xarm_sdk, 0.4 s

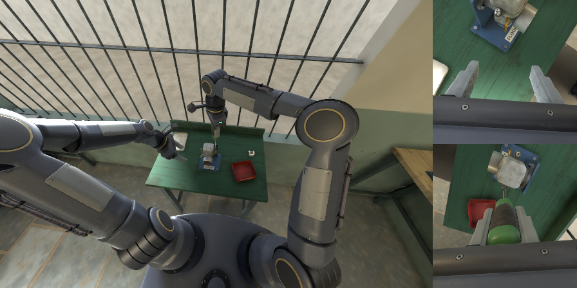R 468 83 1073, 0 0 -100, 88 47 0, 29. L 406 234 964, 24 -44 -87, -88 -48 0, 70. Base. Head 9 52. Camera 46 14 1534, 61 9 -79, 15 -99 0
right.set_servo_cartesian([468.3, 83.2, 1073.2, 179.7, -0.2, 118.1])
right.set_gripper_position(223)
left.set_servo_cartesian([406.0, 234.3, 963.6, -180.0, -30.1, -61.2])
left.set_gripper_position(544)
base.move(0.0, 0.0, 0.0)
head.move(8.9, 52.0)

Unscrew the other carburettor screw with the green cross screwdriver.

right.set_servo_cartesian([468.5, 81.7, 1078.5, 180.2, 0.0, 155.2])
right.set_gripper_position(146)
left.set_servo_cartesian([406.1, 234.2, 963.3, -180.0, -30.0, -61.2])
base.move(-0.1, -0.2, 0.0)
